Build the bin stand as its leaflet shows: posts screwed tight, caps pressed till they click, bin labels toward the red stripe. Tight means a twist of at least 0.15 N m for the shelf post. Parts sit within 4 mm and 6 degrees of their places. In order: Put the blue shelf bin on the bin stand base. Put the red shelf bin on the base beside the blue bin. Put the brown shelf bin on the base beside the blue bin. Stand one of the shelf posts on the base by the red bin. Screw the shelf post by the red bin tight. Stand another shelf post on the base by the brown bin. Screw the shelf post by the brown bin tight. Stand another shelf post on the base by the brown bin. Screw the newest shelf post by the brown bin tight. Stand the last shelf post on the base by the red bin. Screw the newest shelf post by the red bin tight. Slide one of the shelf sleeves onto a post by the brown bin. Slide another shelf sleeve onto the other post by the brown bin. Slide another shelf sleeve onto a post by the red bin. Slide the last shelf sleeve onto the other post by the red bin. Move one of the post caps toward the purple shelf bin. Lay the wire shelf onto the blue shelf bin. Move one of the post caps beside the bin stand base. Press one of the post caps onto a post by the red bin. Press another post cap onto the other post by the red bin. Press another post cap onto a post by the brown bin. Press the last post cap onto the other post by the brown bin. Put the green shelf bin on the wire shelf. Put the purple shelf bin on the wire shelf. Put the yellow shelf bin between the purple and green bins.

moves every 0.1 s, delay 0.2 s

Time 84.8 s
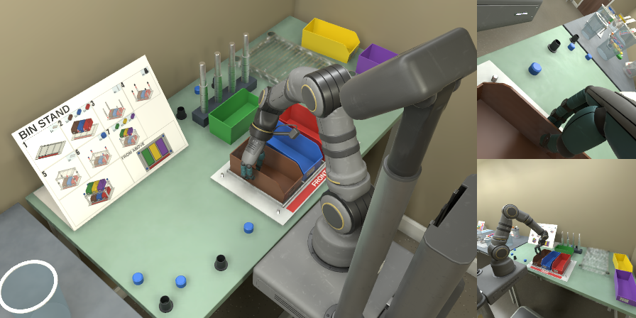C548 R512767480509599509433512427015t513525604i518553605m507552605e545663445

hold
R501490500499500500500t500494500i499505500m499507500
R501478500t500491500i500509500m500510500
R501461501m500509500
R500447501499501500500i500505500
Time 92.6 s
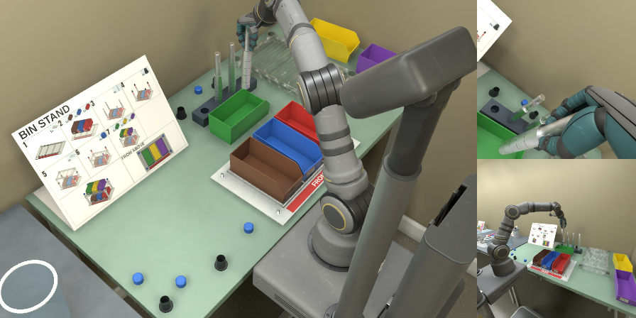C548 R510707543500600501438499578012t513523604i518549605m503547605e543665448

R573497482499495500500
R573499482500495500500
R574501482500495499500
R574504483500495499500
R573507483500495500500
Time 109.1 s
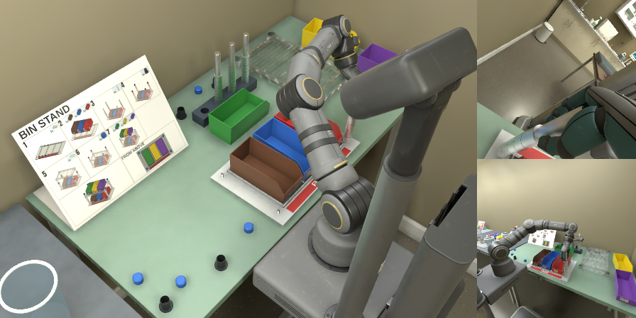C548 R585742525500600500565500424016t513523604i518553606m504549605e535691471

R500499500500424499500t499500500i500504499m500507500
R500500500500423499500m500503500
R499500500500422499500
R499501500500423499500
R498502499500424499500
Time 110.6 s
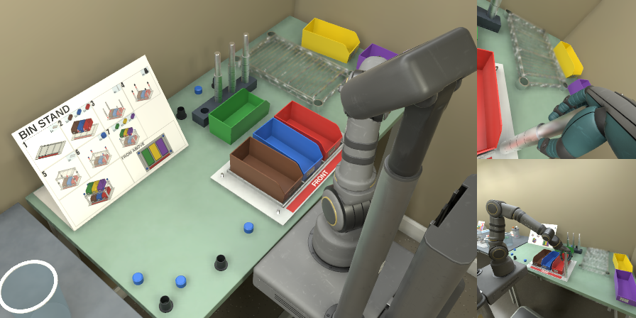C548 R584742524501600498500502600025t512521604i518559605m504558605e562658435

R499499502501424502500
R500499501500423501500
R500500499500422501500
R500501498499422501500
R500501498499423501500
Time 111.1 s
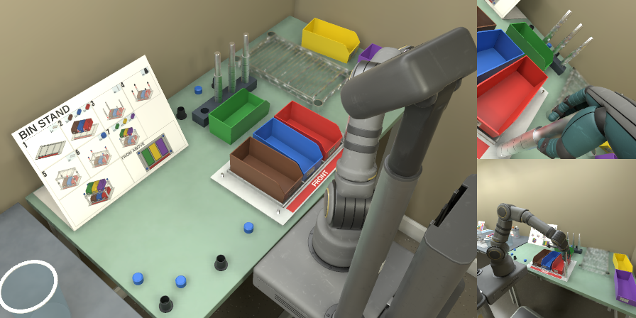C548 R584741525501600500422501562025t512521604i518559605m504558605e568664450

R500501499499423501500
R501501499499425500500
R500501499499442500500
R500500500499465500500
hold
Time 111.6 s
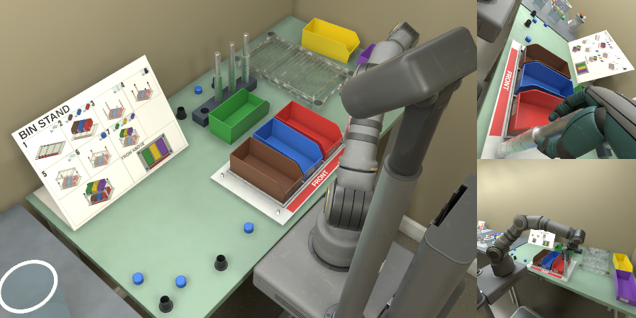C548 R584742525500600501407501464025t512521604i518559605m504558605e575679468

hold
hold
hold
Rt500502500i500499500m500498500
Rt500505500i500496500m500495500
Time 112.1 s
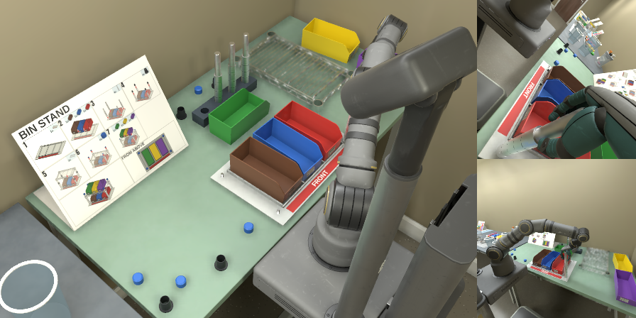C548 R584742525500600500422500437025t512521604i518559605m504558605e575684472

hold
Rt500504500i500496500m500495500
Rt500499500i500496500m500495500
Ri500496500m500495500
Ri500496500m500495500
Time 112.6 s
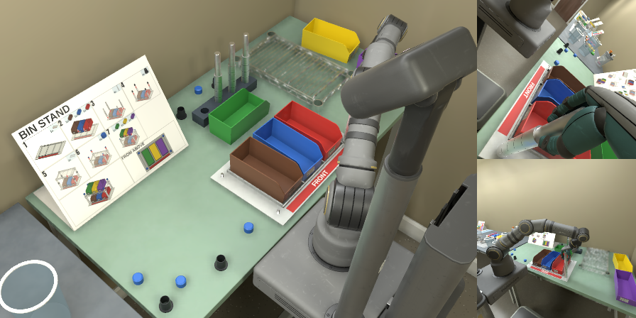C548 R585742525500600500422500437017t513524605i518554605m504553605e575684472

Ri500495500m500495500
Rt500503499i500499499m500499499
R500500500t501508498i500497498m500498498
Rt501513497i500494498m500497498
Rt501513497i499493498m500496498
R499500500500501500500
R499500500500518500500t501508498i499494498
R499500500500540499500
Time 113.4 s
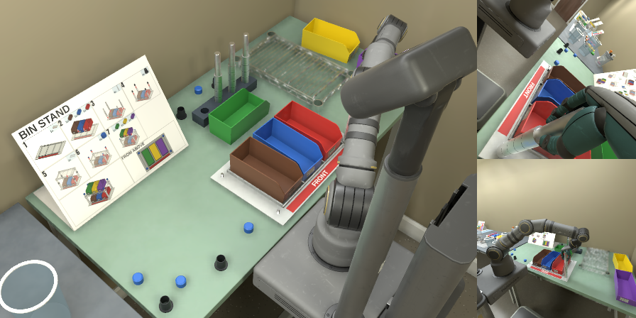C548 R584742525500600500422500437012t512525604i518551605m503549605e575684472

R499500500500560499500
R500500500500571500500m500497499
R500500500500575501500t502510498e487460459
R500500500500576501500t502512497i500493498m500496499
R500500500501576501500t503513496i500492497m501495498
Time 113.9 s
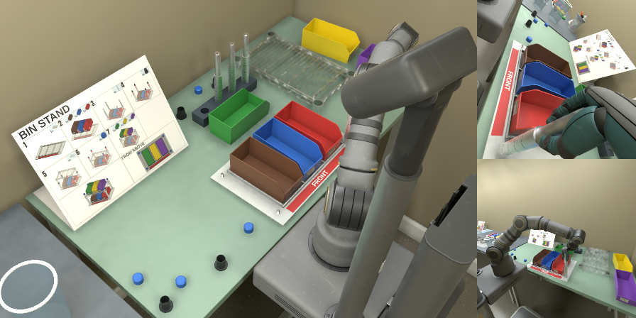C548 R584742525501600500401501483012t512525604i518550605m503549605e574676465

R500500500501576500500
R500500500501576500500
R500500499500575500500
R500500499500567500500
R500500499501557500500
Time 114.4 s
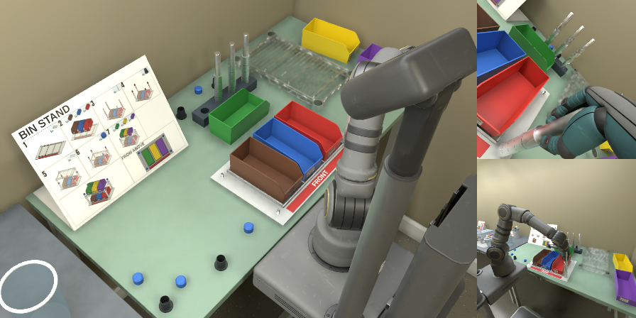C548 R584742525501600500434501575012t511525604i518550605m504549605e567662447

R500500499501548499500
R499500499501543499500
R499500500501540499500t503510497
R498500501501538500500
R498500501501538500500
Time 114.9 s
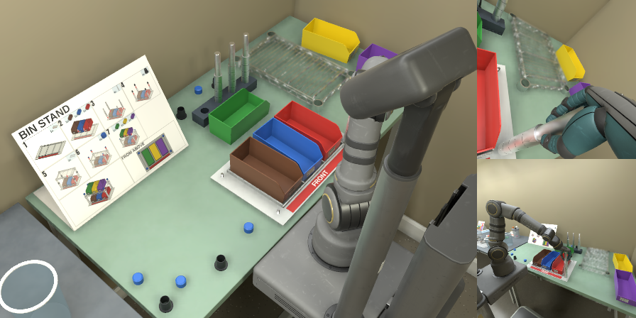C548 R585742525500600499507501600011t512527604i519552605m504550605e563657434

R499500501500541499500e472504509
R499500501500552498500
R500499501500563498500
R500498501500571497500
R500498500500575497500
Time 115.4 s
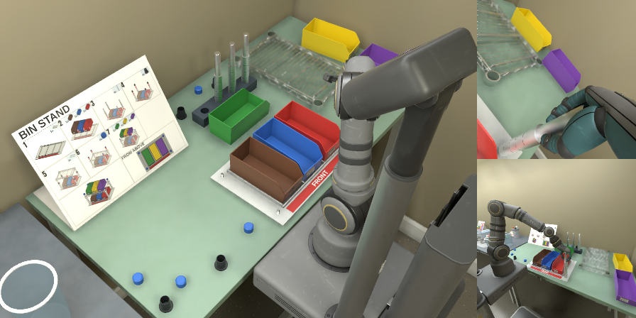C548 R585742525498600499558502581011t512527604i519552605m504550605e556658435

R499498500500576497500
R499499500500576498500
R499499500500575499500
R498500500500575500500
R499500500499575500500
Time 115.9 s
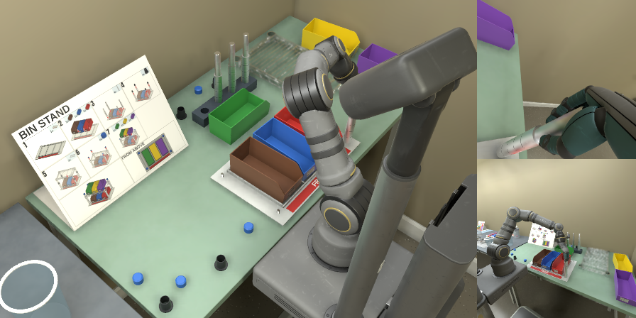C548 R585742525500600501600500497012t513525604i519550605m504548605e535671451

R499500500499568500500t504513496
R499499500499548500500
R499499500
R499499500499511501500
hold
